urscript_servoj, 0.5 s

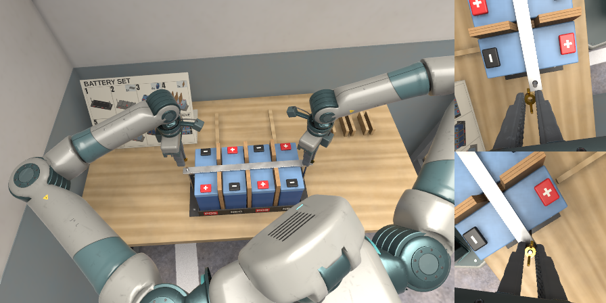R joints 120 45 -124 131 -81 68 39, 460 -222 197, 0 0 -100, 62 -78 0, 17. L joints 93 41 -85 114 94 -95 -29, 546 186 229, 1 1 -100, -98 21 -1, 17. Torso joints 679. Base. Camera -12 106 1072, 54 -7 -84, -22 -97 -6
servoj([2.0925, 0.7842, -2.1618, 2.2820, -1.4192, 1.1833, 0.6858]) # right
rq_move(221) # right
servoj([1.6257, 0.7155, -1.4869, 1.9931, 1.6466, -1.6660, -0.5032]) # left
rq_move(221) # left
set_torso([0.679])
set_base([0.000, 0.000, 0.0000])

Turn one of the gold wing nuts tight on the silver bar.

servoj([2.0906, 0.7843, -2.1645, 2.2821, -1.4269, 1.1832, 0.6881]) # right
rq_move(255) # right
servoj([1.6073, 0.7051, -1.5031, 2.0151, 1.6328, -1.6390, -0.5138]) # left
rq_move(255) # left
set_torso([0.680])
set_base([0.000, 0.000, 0.0003])
